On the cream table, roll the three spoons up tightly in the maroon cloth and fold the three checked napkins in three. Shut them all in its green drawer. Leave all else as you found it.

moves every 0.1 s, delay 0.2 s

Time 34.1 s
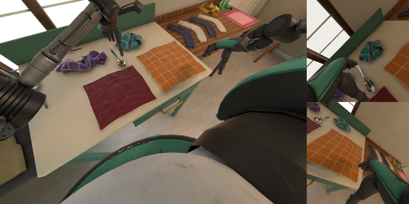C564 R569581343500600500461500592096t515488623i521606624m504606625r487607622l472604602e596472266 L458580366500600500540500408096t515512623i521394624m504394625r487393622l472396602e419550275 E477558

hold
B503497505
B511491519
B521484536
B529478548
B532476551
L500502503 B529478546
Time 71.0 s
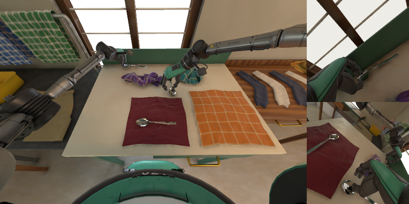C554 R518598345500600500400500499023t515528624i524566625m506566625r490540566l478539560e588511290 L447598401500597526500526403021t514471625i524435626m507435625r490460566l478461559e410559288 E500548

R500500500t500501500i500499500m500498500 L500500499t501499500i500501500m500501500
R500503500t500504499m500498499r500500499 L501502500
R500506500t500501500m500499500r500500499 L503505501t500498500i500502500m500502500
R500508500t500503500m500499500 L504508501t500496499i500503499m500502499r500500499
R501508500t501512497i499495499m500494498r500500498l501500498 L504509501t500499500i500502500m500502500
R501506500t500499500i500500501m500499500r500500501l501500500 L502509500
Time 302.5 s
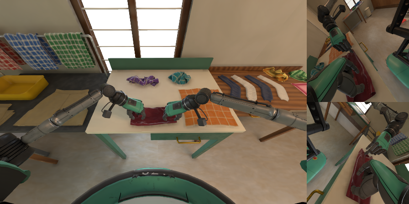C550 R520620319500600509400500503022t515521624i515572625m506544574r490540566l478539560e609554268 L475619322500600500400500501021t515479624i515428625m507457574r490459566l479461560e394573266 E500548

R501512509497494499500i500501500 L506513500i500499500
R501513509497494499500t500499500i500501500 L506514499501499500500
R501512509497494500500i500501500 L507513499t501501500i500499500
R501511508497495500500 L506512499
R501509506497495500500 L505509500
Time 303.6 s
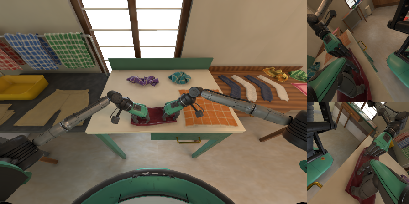C550 R521628325500600500401500488024t515520624i515574625m506544574r490540566l478539560e601559275 L480628321500600500400500500024t515481624i515426625m507457574r490459566l479461560e397577266 E500548

Rt501509499i501491499m500500498r500500498l501500498 Lt500493499i500505499m500500499r500500499l500500499
R499501500t501514497i501486497m500500497r500500497l501500497 Lt500498500i500501500m500499500r500500501l500499500
Rt501513497m500500497 Lt500494499i500505499m500500499r500500499l500500499
R499500499i500493498m500500497r500500497l501500497 Lt500500501i500499501m500500501r500500501l500500501
Rt500501501i500499501m500500497r500500497 Lt500499500i500501500
Rt500497502i500502502m500500497l500500498 Lt500494499i501506499m500500498r500500499l500500499
Rt499496502m500500497r500501497l500501498 Lt501487497i502513497m500500497r500500497l501500497
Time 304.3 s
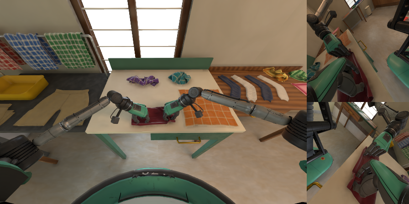C550 R520629325500600500401500488003t516534622i516560623m507544571r490540562l479539557e601559275 L480628321500600500400500500017t515475624i515430625m507457574r490459565l479461559e397577266 E500548

R499500500i499502501r500501499 Lt501487497i502512497m500500497
Rt499496501i499504501m500500502r500500502l500500502 Lt501490498i501509498m500500497r500500497l501499497
R499500500t499495501i499505501m500500505r500500504l500500502 Lt499510503i498492503m500500502r500500502l500500502
Rt499495501i499505501l500499505 Lt499512503r500500502l500500502
Rt500495500i500505500m499501504r500500502 Lm500500502
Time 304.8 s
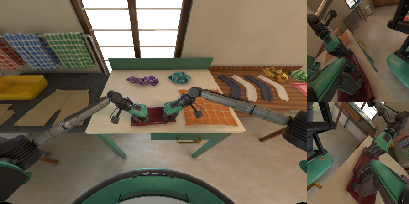C550 R520628325500600500401500488008t515530624i516563625m507544567r490541560l479540554e601559275 L480628321500600500400500500000t516463621i517442622m507457570r490460563l479461557e397577266 E500548

Rt500496500i500504500m499500502r500500502 Lm499499502r500500502l500500501
R500500500m500500502r500500502
Ri499502500r500500502
Rm500500501
Ri499502500
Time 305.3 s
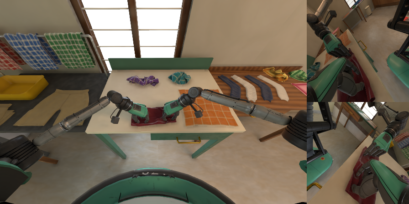C550 R520628325500600500401500488016t515525624i516568625m506544573r490541564l479539559e601559275 L480628321500600500400500500015t515474624i515432626m506456573r490460566l479461559e397577266 E500548

Rt501504499i501496499 L499499500t500502500i500498500
Rt501510498i501490498m500500497r500500498l500501498 L498498500500500499500t499500500i500500499
Rt501515497i502486497r500500497l501500497 L496497500t500505500i500495500
Rm500500497l501500497 L496497500500500499500t500501500i500498500
Rt500505499i500495499m500500497r500500497l501501497 L496498500500500499500t500505500i499495500
Rt500499501i500501501m500500497r500500497l501500498 L496500500t500501500i499500500
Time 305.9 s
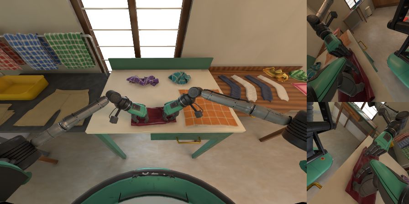C550 R520628325500600500401500488000t516536622i516559623m506544571r490541563l479539557e601559275 L479627321501600500400501500019t515477624i515429625m506456574r490460566l479461559e397577265 E500548

Rt499497502i499503502m500500497l500500498 L496501500t500504500i500497500
Rt499496502i499503502m500500497r500500497l500500498 L497502500
Rt500498501r499501499 L498503500
Rm500501500l500501500 L499503500i500499500
Rm500500502r500501502l500500502
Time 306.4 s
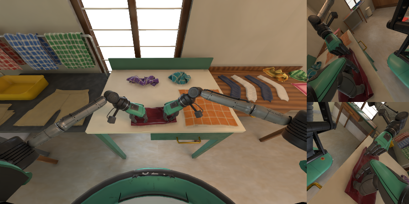C550 R520628325500600500401500488001t515535623i516559624m506544567r491540559l479540554e601559275 L477628322501600500400501500025t515481624i515426625m506456574r490460566l479461559e396576264 E500548

Rm500500503r500500503 L500501499
Ri500501500m500499503l500499502
Rt500499500m500500503r500499502l500500502
Rt500499501r500500502
Rm500500502l501500502
Rr500500501
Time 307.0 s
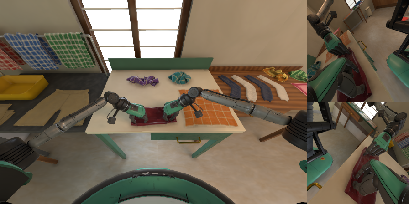C550 R520628325500600500401500488002t515534623i516560625m507543571r490540563l478540557e601559275 L477629321501600500400501500026t515481624i515425625m506456574r490460566l479461559e396576264 E500548

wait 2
Rt500499500i500501501m500500501r500500501
Rt500497500i500503501l500500501
Rt500495500i499504500m500500502r500500502
Rt500495500i499504500l500500501
Rt500496500i499504500
Rt500499500i500501500
Ri500499500
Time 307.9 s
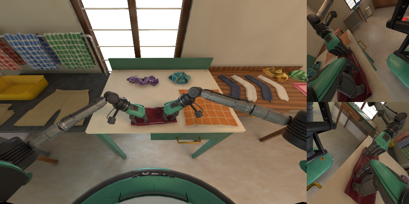C550 R520628325500600500401500488008t515530624i515564625m507543574r490540566l479539559e601559275 L477629321501600500400501500026t515481624i515425625m506456574r490460566l479461559e396576264 E500548

Rt500505499i500496499
Rt501510498i501491498m500500497r500500497l500500498
Rt501514496i502488496
Rt501511497i502490497m500500497r500500497l501500497
Rt500507498i501494498m500500497r500500497
R500499500m500500497r500500497l501501498
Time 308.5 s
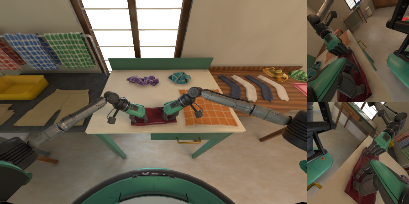C550 R520628325500600500401500488000t516538622i516556623m507543572r490541564l479539558e601559275 L477629321501600500400501500026t515481624i515425625m506456574r490460566l479461559e396576264 E500548

Rt500506498i500494498m500500497r500500497l500500498
R500498500i501494498m500500497r500500497l500500498
Rt500507498i501493498m500500497l500500498
Rm500500497r500501497l500501498
R500499500m500500497l500501498
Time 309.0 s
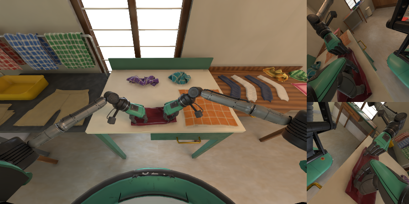C550 R520628325500600500401500488000t516540622i517555623m507544568r490540560l479540554e601559275 L477629321501600500400501500026t515481624i515425625m506456574r490460566l479461559e396576264 E500548

Rt500508497i501492497
R500498500m500501498r499501499l500501499
Rl500501499
Rr499501499
Rr500501499
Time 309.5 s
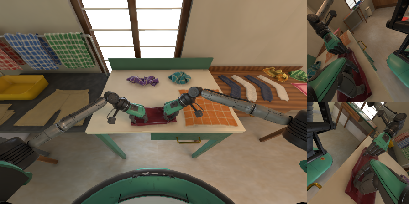C550 R520628325500600500401500488000t516540622i516555623m507544564r490541557l478541552e601559275 L477629321501600500400501500026t515481624i515425625m506456574r490460566l479461559e396576264 E500548

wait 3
Rr500501500 Lt500494499i500506499m500501499r500500499
Lt501488498i501511498m500500497r500500497l500500498
Lt501485497i501514497l501500497
Lt501488498i501511498m500500497r500500497
Lt501492499i501507499m500500497r500500497l501499497
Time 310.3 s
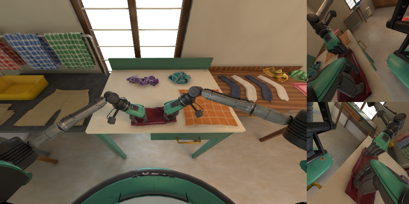C550 R520627325500600500401500488000t516540622i516555623m507545563r490543556l478542551e601559275 L477629321501600500400501500014t515474623i516433624m506456572r490460564l479461558e396576264 E500548

Li500504500m500500497r500500497
Lt500498500m500500497r500500497l500500498
Lm500500497r500500497l500500498
Lt499501501i499499501m500500497l500500498
Lr500499498l500499498
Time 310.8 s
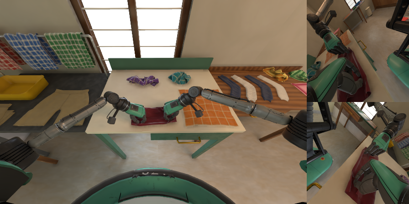C550 R520627325500600500401500488000t516540622i516555623m507545563r490543556l478542551e601559275 L477629321501600500400501500000t516463622i517442623m506456567r490460560l479460554e396576264 E500548

Lm500499498
Lt500498500i500502500m500499500r499498500l500499500
Lt501493498i501507498m500499500r499498499
Lt500492498i501508498m500500499l500499499
L500499500t500492498i501508498r500499498
Lt500495499
Lt501495499i501505498m500499499
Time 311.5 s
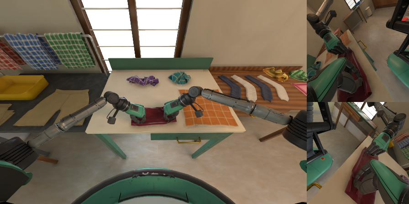C550 R520627325500600500401500488000t516540622i516555623m507545563r490543556l478542551e601559275 L477629321501600500400501500000t516461622i517445623m506455565r490458558l478459552e396576264 E500548

L500499500t501494498i501506498
L500498500
Li501506498
Lt500494498i501507498
L500499500
Lt500493498
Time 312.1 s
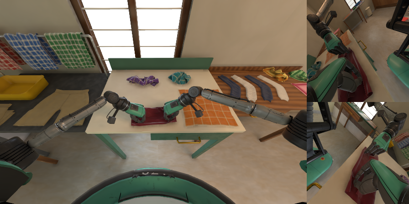C550 R520627325500600500401500488000t516540622i516555623m507545563r490543556l478542551e601559275 L477628321501600500400501500000t516458622i517447623m506455563r490457556l478458551e395576264 E500548

Li501507497
Lt499504502i499497502m500502512r500503510l501503508
Lt500502502i500499502
Lt500500502m500501509
Lt500503501i500499501r500500502
R500497499501501500500 L500496500i499497500
R500493497502502500500 L499492500t500501500i500499500
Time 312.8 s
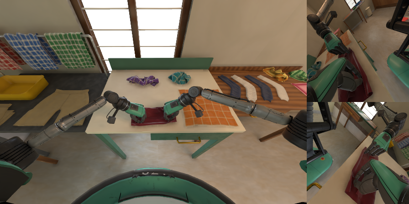C550 R520627325500600500401500488000t516540622i516555623m507545563r490543556l478542551e601559275 L477628321501600500400501500000t515460624i517446626m506457574r490460566l479461559e395576264 E500548

R501490496504502500500 L498488501500500501500t500503500i499496500
R501489495505503501500 L498487500t500501500i500499500
R501487494506503501500 L498485500t500505500i499495500
R501486493506503501500 L497485500t500501500i500499500
R501485492507503500500 L497484500t500506500i499494500
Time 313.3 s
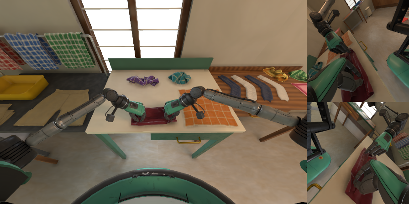C550 R520625324500600504400500491000t516540622i516555623m507545563r490543556l478542551e604557273 L477625322501600500400501500000t515463624i516443626m506457574r490460566l479461559e395575265 E500548

R501485491508504500500 L497485499t500501500i500499500
R501486491508503500500 L497486499t500506500i499494500
R501487491507503500500 L497488498t500501500i500499500
R501489492507503500500 L497490498t500506500i499494500
R500491493506502501500 L497491498t501506500i500494500
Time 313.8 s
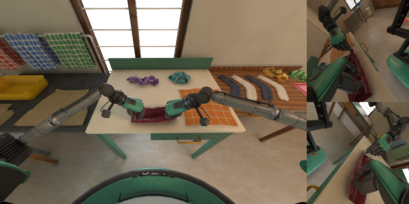C550 R521617321500598518400500497000t516540622i516555623m507545563r490543556l478542551e611553267 L475616321501600500400501500006t515468624i515439626m506457574r490460566l479461559e393573265 E500548

R500494495504501501500
Lt500503500
hold
hold
L500499500
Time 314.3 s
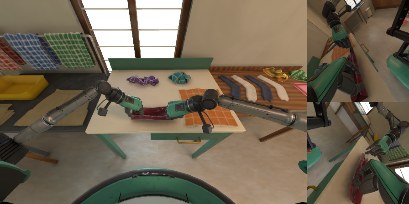C550 R521613318500597526400500501000t516540622i516555623m507545563r490543556l478542551e614551263 L474613321500600500400500500016t515476625i515431626m506457574r490460566l479461559e391571265 E500548

hold
R499503499498500500500
R498507499497499500500
R497512499495498499500
R497515500493498499500
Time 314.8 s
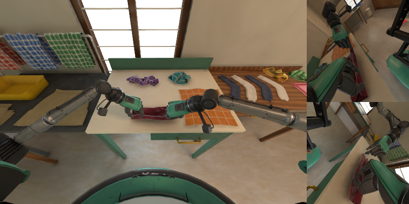C550 R521613318500597525400500500000t516540622i516555623m507545563r490543556l478542551e613551263 L474613321500600500400500500017t515476625i515431626m506457574r490460566l479461559e391571265 E500548

R497516501492498500500
R497516502491498500500
R497516504491498500500
R497515505491498499500
R498514506492498499500
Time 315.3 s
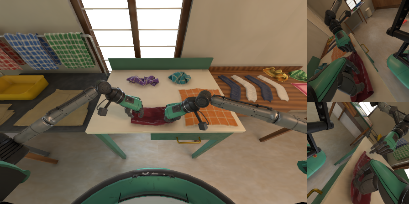C550 R520620318500599515400500497000t516540622i516555623m507545563r490543556l478542551e610555267 L474613321500600500400500500017t515476625i515431626m506457574r490460566l479461559e391571265 E500548

R499511507493498499500
R500507505495499500500
hold
R500500500500500500500
hold
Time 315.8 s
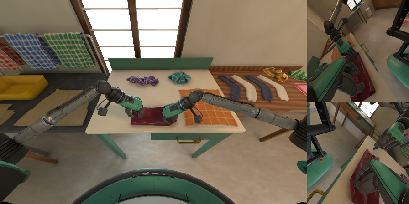C550 R519627320500600500400500494000t516540622i516555623m507545563r490543556l478542551e604559272 L474613321500600500400500500017t515476625i515431626m506457574r490460566l479461559e391571265 E500548

L500500500500501501500i500499500
L501504502500503500500t500502500i500498500
L503508504500505500500t500501500i500499500
L503512505499507499500t500503500i500496500
L503515506500508499500t500501500i499499500
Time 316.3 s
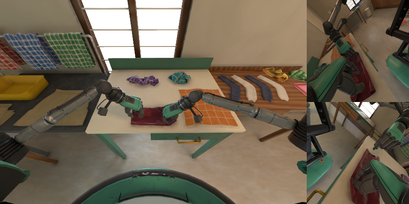C550 R519627320500600500400500494000t516540622i516555623m507545563r490543556l478542551e604559273 L474613321500600500400500502018t515476625i515430626m506457574r490460566l479461559e392571266 E500548

L503517505500507499500t500504500i499496500
L502519503500506500500t500503500i500498500
L501519502
L500518501
L500515500
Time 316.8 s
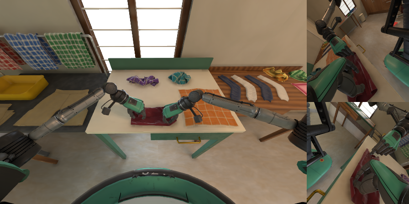C550 R519627320500600500400500494000t516540622i516555623m507545563r490543556l478542551e604559273 L476621323501600499401501514023t515480624i515426626m506457574r490460566l479461559e397574268 E500548

L500513499
L500508500
L500504500
hold
hold
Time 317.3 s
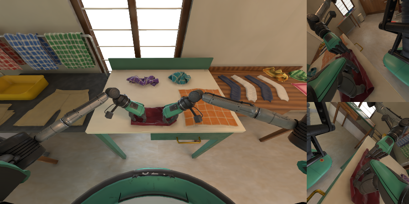C550 R519627320500600500400500494000t516540622i516555623m507545563r490543556l478542551e604559273 L476629324501600499401501515024t515481624i515426626m506457574r490460566l479461559e398576268 E500548

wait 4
L500501500
Lt500498500i499502500
Li500502500
L500502500
L501501500t501493499i501507499m500500499
Lt501488498i501512498m500500497r500500497l500499498
Lt501484497i501515496l501500497
Lt501487497i501512497m500500497r500500497l501500497
Lm500500497r500500497l501500498
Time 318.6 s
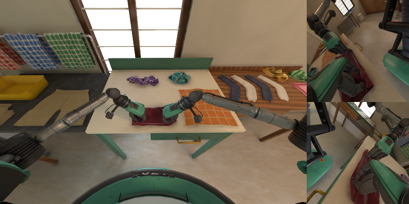C550 R519627320500600500400500494000t516540622i516555623m507545563r490543556l478542551e604559273 L476629324501600500401501515011t516472623i516435624m506457572r490460564l479461558e399577268 E500548

Lt500500501i500500501m500500497r500500497l500500498
L500500499t499503502i499497502m500500497r500500497l500500498
L500501500t499504502m500500497r500500497l500500498
L500501500m500499498r500499499l500499499
L500502500m500499500r500498500
Lt500502501i500498501m500500502r500498501l500499501
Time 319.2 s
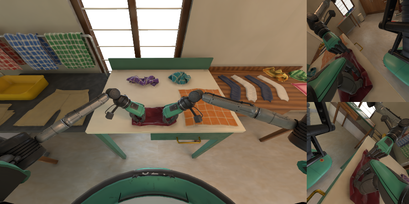C550 R519627320500600500400500494000t516540622i516555623m507545563r490543556l478542551e604559273 L476629324501600500401501515001t516465623i516441624m507457567r490460560l479461554e399577268 E500548

L500501500r500499501l500500501
Lt499504501i499496501m500500502r500500502l500500502
Lt500506501i499494501m500499504l501502503
Lt500507501i499494501r499500502l501502503
L500501500t499507501i499494501m500499503r499500502l500501503
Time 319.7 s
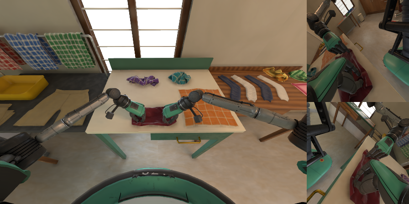C550 R519627320500600500400500494000t516540622i516555623m507545563r490543556l478542551e604559273 L476629324501600500401501515003t515466623i516440625m507456568r490459561l479460555e399577268 E500548

Lm500500502r500500502
Lt500503501i500498500r500500502
L500501499i500499500r500500502l500499501
L501501499t500500501i500501500m499501502r500501502
Lt501495499i501505499m500501501
Lt501489497i501511497m500500498r500500498l501500498
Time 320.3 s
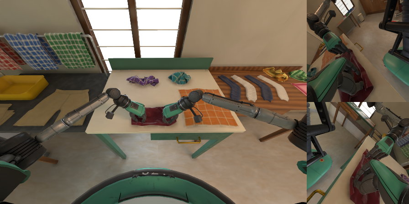C550 R518627320500600500400500494000t516540622i516555623m507545563r490543556l478542551e604559273 L476629324501600500401501515012t515472624i515434625m507456573r490459565l478461559e399577268 E500548

L500501500t502485496i502514496m500500497r500500497
Lm500500497r500500497l501499497
L501500500m500500497r500500497
Lt500494498i500505498m500500497r500500497l501500498
Lm500500497r500500497l500500498
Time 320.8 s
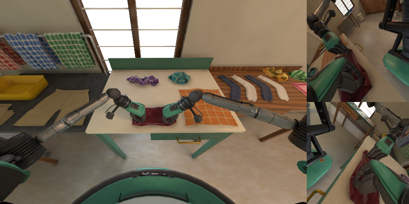C550 R519627320500600500400500494000t516540622i516555623m507545563r490543556l478542551e604559273 L476629324501600499401501515000t516461622i517445623m506456571r490460563l479460556e399577268 E500548

L500501500t500493498i501506498m500500497r500500497l500500498
Lm500500497l500500498
L500502500i501507498m500500497r500499497l500499498
Lm500500497l500499498
L500501500
L500501500t500492498m500499498r500499499l500499499
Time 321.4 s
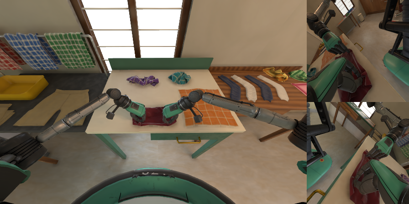C550 R519627320500600500400500494000t516540622i516555623m507545563r490543556l478542551e604559273 L477629324501600500401501515000t516460622i517445623m507456566r490460558l479460553e399577268 E500548

Li501508498l500499499
L501501500r499499499
Lt501491497r499499499
L501501500t501490497i502509497
Lr500499500
Li502510496
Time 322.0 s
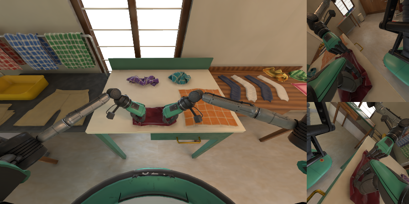C550 R519627320500600500400500494000t516540622i516555623m507545563r490543556l478542551e604559273 L477629324501600500401501515000t516461623i517446624m507455563r490458556l478458551e399577268 E500548

L500501499t500489496
hold
hold
L500500500
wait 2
R500497499501500500500e502495501 L500497499501499500500
R500495498502501500500 L500494498502498500500
R500493498504501501500 L499492496504497500500
R501493497505501501500 L498491495505497500500
R501493496506501501500 L498491494506497500500
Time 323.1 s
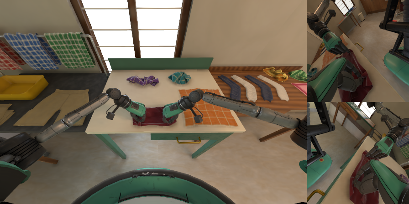C550 R518626320500600501400500494000t516540622i516555623m507545563r490543556l478542551e604558273 L477628323501600501401501513000t516461623i517446624m507455563r490457556l478458551e398577267 E500548

R501494495506501500500 L499491493506497500500
R501495495507501500500 L499492492507497500500
R501495494508501500500 L498493491508497499500
R501495493508501501500 L499494489508497499500
R501496493508500501500 L499495488508498499500
